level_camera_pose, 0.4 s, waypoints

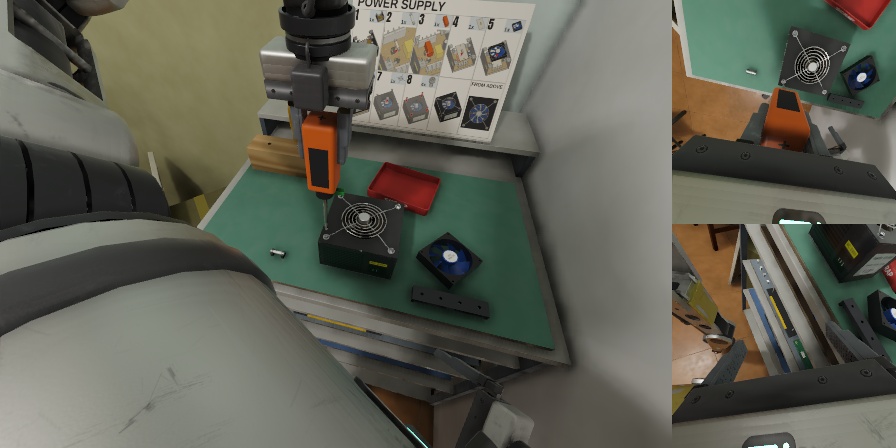R 141 478 52, -43 63 64, 45 -47 76, 110. L -17 214 301, 0 100 -1, 97 0 -24, 42. Base. Head 44 51. Camera 507, 0 78 63, 100 0 0
R535619263457563564545453576110 L496553325500600499597500476042 B500500500 E500500

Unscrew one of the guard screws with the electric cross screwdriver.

R535620263 L496558325500600499597500476032
